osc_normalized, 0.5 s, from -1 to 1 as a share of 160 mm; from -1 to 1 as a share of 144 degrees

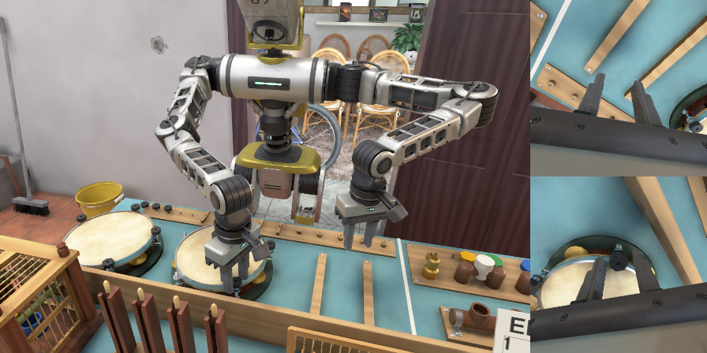R 533 36 880, 0 0 -100, 92 -39 0, 36. L 389 276 912, 0 0 -100, 46 -89 0, 37. Base. Camera 998 214 1398, -85 -21 -48, -25 97 0

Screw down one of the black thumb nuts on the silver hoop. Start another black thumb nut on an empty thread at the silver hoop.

[-0.173, -0.199, 0.135, 0.000, 0.000, 0.122, 0.34, 0.025, -0.346, -0.006, 0.002, -0.002, 0.401, 0.32, 0.000, 0.000, 0.000]
